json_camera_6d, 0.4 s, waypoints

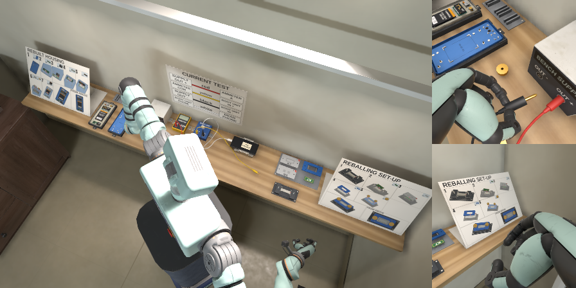R 355 389 1302, 2 -27 96, 100 -4 -3, 14, tips 14 21 90, 14 58 92, 6 36 63. L -381 -88 1782, 57 18 80, 77 21 -60, 2, tips 16 -28 90, 18 -47 92, 5 -38 53. Base. Camera 1592, 1 -47 -88
{"right": {"position": [0.355, 0.389, 1.302], "rotation": [-0.045, -0.963, -0.266, 0.999, -0.039, -0.027], "gripper": 0.014, "thumb": [0.014, 0.021, 0.090], "index": [0.014, 0.058, 0.092], "middle": [0.006, 0.036, 0.063]}, "left": {"position": [-0.381, -0.088, 1.782], "rotation": [0.275, -0.961, 0.019, 0.772, 0.209, -0.600], "gripper": 0.002, "thumb": [0.016, -0.028, 0.090], "index": [0.018, -0.047, 0.092], "middle": [0.005, -0.038, 0.053]}, "base": [0.000, 0.000, 0.000]}

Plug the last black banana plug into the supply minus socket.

{"right": {"position": [0.355, 0.390, 1.301], "rotation": [-0.044, -0.963, -0.267, 0.999, -0.038, -0.026], "gripper": 0.015, "thumb": [0.014, 0.021, 0.090], "index": [0.014, 0.058, 0.092], "middle": [0.006, 0.036, 0.063]}, "left": {"position": [-0.389, -0.099, 1.829], "rotation": [0.074, -0.996, 0.046, 0.845, 0.038, -0.533], "gripper": 0.000, "thumb": [0.018, -0.038, 0.085], "index": [0.018, -0.038, 0.087], "middle": [0.005, -0.038, 0.053]}, "base": [0.000, -0.001, -0.001]}
